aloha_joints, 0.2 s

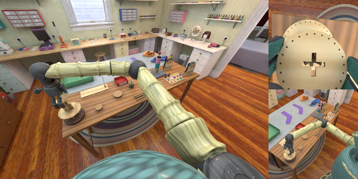R joints 92 0 96 89 87 89 -3, 661 313 203, 9 11 -99, 100 1 10, 102. Torso joints 592. Base. Camera 130 -25 667, 71 -22 -67, -30 -95 0
[1.612, 0.008, 1.667, 1.548, 1.518, 1.552, -0.044, 0.91, 0.592, 0.000, 0.000, 0.000]

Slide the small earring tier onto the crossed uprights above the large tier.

[1.569, 0.055, 1.703, 1.588, 1.513, 1.469, -0.045, 0.80, 0.592, 0.000, 0.000, 0.000]
